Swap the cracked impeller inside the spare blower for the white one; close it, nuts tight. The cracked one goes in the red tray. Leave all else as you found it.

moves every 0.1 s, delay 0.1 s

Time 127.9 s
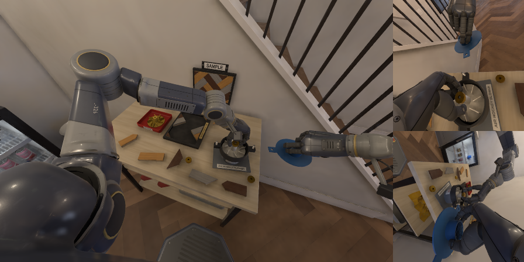C547 R592600318507582557401500512045t515515624i523575625m506575626r490543556l478542551e626579217 L541609333499600500411499455030t514476625i524431625m506430625r490459563l478461558e441536326 E520547

L499499500500460499500r500500502e518524510
L500499500500453499500
L500499500500448500500r500500501
L500499500501445500500r500501501
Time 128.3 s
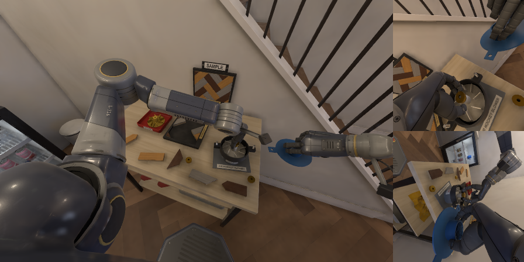C547 R592600318507582557401500512045t515515624i523575625m506575626r490543556l478542551e626579217 L541609333500600499449500414031t515476625i524430625m506430625r490459565l479462559e449542329 E520547

L500500499501444500500e557500494
L499500499500444501500t500498500i500501500m500501500r500501501e555499490
L498499499500448501500t500494500i500504500m500505500e546502489
L498499499500454501500e538499487
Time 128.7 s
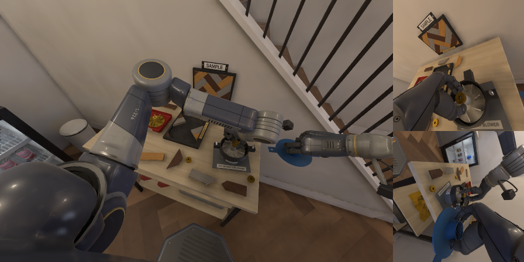C547 R592600318507582557401500512045t515515624i523575625m506575626r490543556l478542551e626579217 L541609333501600500537500407027t515474625i524432625m506431625r490460566l479462559e476542326 E520547

L498500499500470500500t500495500i500504500m500505500
L499499499500488500500t501500499i499499500m500505500
Lt501497499i499501500m500501500
Lt502491498i499504499m500502499r500500499l500499499
